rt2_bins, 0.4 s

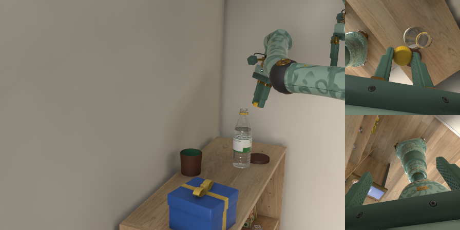R 409 47 1445, 0 0 -100, 0 -100 0, 110. L 577 260 1295, 2 28 -96, 100 -7 0, 30. Camera -639 1014 1663, 90 -33 -28, -34 -94 0

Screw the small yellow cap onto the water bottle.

0 128 128 128 128 128 128 0 146 139 123 128 128 128 208
